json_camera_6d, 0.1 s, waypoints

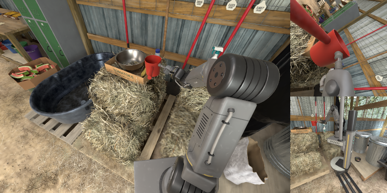R 81 -186 712, -72 -52 47, 22 -80 -56, 0. Base. Head -6 48. Camera 1362, 0 -67 -74
{"arm": {"position": [0.081, -0.186, 0.712], "rotation": [-0.663, 0.298, -0.687, 0.219, -0.800, -0.559], "gripper": 0.000}, "base": [0.000, 0.000, 0.000], "head": [-0.101, 0.840]}

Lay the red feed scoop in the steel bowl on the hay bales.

{"arm": {"position": [0.082, -0.186, 0.712], "rotation": [-0.669, 0.287, -0.685, 0.223, -0.802, -0.554], "gripper": 0.000}, "base": [0.000, 0.000, 0.097], "head": [-0.095, 0.843]}
